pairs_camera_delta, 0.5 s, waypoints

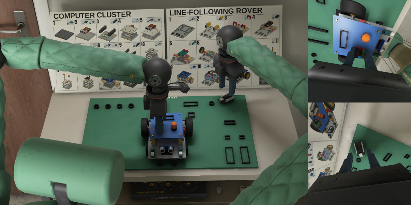R 257 -51 1811, 5 77 64, 54 51 -66, 42. L 17 72 1636, 5 77 63, -2 64 -77, 29. Camera 1190, -4 -77 -64

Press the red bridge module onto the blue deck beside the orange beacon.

R: position x=+1 y=+20 z=+17 rotation rx=+0.0 ry=+0.3 rz=+0.4 | L: position x=+0 y=+0 z=+0 rotation rx=+0.2 ry=-0.1 rz=+0.1 grip=-28
